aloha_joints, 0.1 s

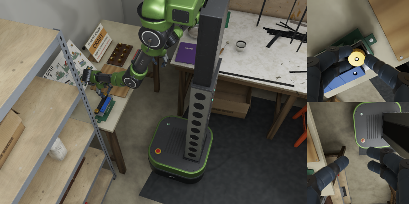R joints -76 -37 136 -39 -87 -107, 194 -77 1051, 0 0 -100, -100 -1 0, 27, tips 0 -22 146, 12 21 147, -12 22 146. L joints -5 16 57 33 -95 54, 505 127 872, 1 0 -100, -60 -80 -1, 16, tips 0 17 144, 12 -16 146, -12 -15 146. Torso joints 840. Base. Camera -238 1089 2369, 23 -54 -81, -94 -34 -4
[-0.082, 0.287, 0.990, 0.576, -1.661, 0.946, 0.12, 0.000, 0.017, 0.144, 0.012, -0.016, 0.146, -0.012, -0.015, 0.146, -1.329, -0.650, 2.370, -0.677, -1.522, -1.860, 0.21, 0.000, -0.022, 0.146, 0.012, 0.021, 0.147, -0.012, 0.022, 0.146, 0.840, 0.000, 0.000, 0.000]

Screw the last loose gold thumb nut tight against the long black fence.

[-0.156, 0.402, 0.821, 0.269, -1.857, 0.405, 0.01, 0.000, 0.003, 0.139, 0.012, -0.004, 0.141, -0.012, -0.005, 0.142, -1.329, -0.651, 2.370, -0.676, -1.521, -1.860, 0.21, 0.000, -0.022, 0.145, 0.012, 0.021, 0.147, -0.012, 0.022, 0.146, 0.840, 0.000, 0.000, 0.000]
